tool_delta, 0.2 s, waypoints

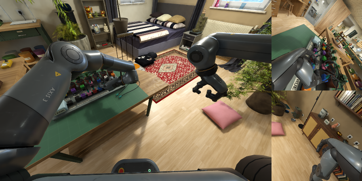R 328 334 271, 1 100 0, 84 -1 -55, 28, tips 17 16 107, 27 77 109, 6 44 74, -13 41 66. L -226 424 480, -71 27 65, 58 -29 76, 6, tips 18 -31 107, 25 -62 109, 6 -44 75, -13 -40 67. Base. Head -1 47. Camera 528, 0 74 68, 100 0 0

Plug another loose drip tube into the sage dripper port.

R500500500500500500501t501499500i500500500m500500500r500500500 L498500499499496502499t500500500i500500500m500500500r500500500 B500500500
